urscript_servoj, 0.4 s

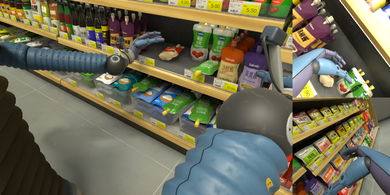R joints 30 25 -35 106 3 -32 110, 797 -17 657, 45 86 -26, 89 -46 0, 116, tips 15 -27 139, 23 111 142, 6 111 142, -11 111 137. L joints -4 27 0 97 91 45 33, 640 572 541, 97 -1 24, -1 -100 0, 46, tips 15 -11 144, 23 -72 142, 6 -72 142, -10 -73 137. Torso joints 208. Camera 468 -317 866, 10 81 -58, 99 -13 -2
servoj([0.5301, 0.4291, -0.6185, 1.8434, 0.0460, -0.5590, 1.9263]) # right
rq_move(0) # right
set_thumb([0.015, -0.027, 0.139]) # right
set_index([0.023, 0.111, 0.142]) # right
set_middle([0.006, 0.111, 0.142]) # right
set_ring([-0.011, 0.111, 0.137]) # right
servoj([-0.0747, 0.4748, -0.0030, 1.6953, 1.5920, 0.7894, 0.5699]) # left
rq_move(155) # left
set_thumb([0.015, -0.011, 0.144]) # left
set_index([0.023, -0.072, 0.142]) # left
set_middle([0.006, -0.072, 0.142]) # left
set_ring([-0.010, -0.073, 0.137]) # left
set_torso([0.208])

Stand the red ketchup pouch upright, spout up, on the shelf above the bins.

servoj([-0.0482, 0.4212, 0.0341, 1.7044, 1.7076, 0.7948, 0.3785]) # left
rq_move(106) # left
set_thumb([0.015, 0.001, 0.143]) # left
set_index([0.023, -0.084, 0.142]) # left
set_middle([0.006, -0.084, 0.142]) # left
set_ring([-0.010, -0.085, 0.137]) # left
